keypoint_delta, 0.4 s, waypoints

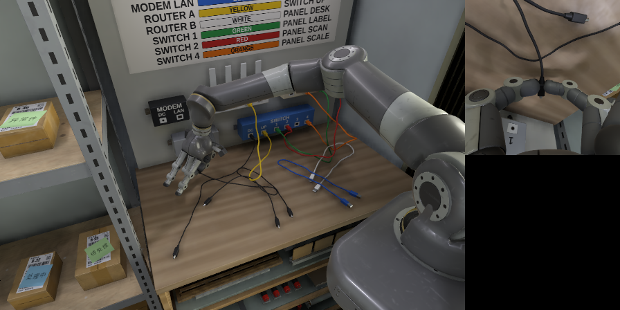R -151 648 787, -18 98 2, -57 -9 -81, 5, tips 0 -16 157, 30 126 156, 0 12 160, -30 119 162. Base. Camera 711, -2 59 81, 100 4 0

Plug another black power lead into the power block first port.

R474488510506499515500500537t500520488i500500500m500469477r500503497 B500500500
